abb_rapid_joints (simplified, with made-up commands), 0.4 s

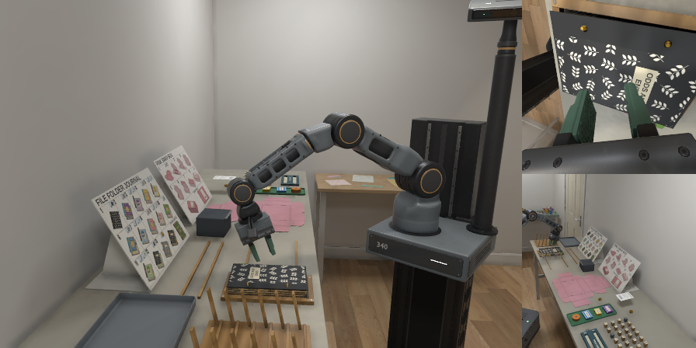R joints 31 54 70 8 75 -89, 509 -247 108, -21 28 -94, 78 -53 -33, 36. Torso joints 576. Base. Camera 1312 464 581, -72 -65 -22, -67 74 1
MoveAbsJ [31.4,54.2,70.1,7.5,74.8,-89.5], v10, fine, tool0;
g_MoveTo 36.3;
Set_torso [575.7];
Set_base [0.0,0.0,0.0];

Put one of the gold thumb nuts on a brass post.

MoveAbsJ [31.4,54.6,69.5,7.5,75.1,-89.3], v150, fine, tool0;
Set_base [-48.9,-0.6,1.6];
